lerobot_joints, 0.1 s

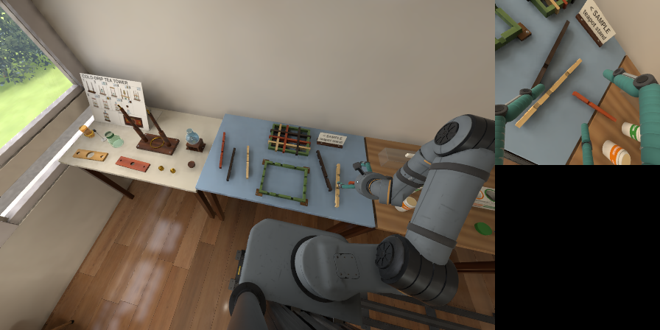R joints 79 -65 53 141 9 -58 100, 488 -226 106, 59 -6 -81, 81 -3 59, 128. Torso joints 835. Base. Camera 6 184 873, 50 11 -86, 22 -98 0
{"j1.pos": 78.7, "j2.pos": -65.0, "j3.pos": 52.6, "j4.pos": 141.0, "j5.pos": 9.3, "j6.pos": -58.2, "j7.pos": 100.3, "grip.pos": 100, "t1.pos": 834.9, "forward.pos": 0.0, "left.pos": 0.0, "turn_left.pos": 0.0}

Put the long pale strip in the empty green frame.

{"j1.pos": 80.2, "j2.pos": -66.5, "j3.pos": 53.4, "j4.pos": 142.3, "j5.pos": 9.3, "j6.pos": -62.7, "j7.pos": 102.6, "grip.pos": 100, "t1.pos": 833.6, "forward.pos": 0.0, "left.pos": -0.1, "turn_left.pos": 0.0}
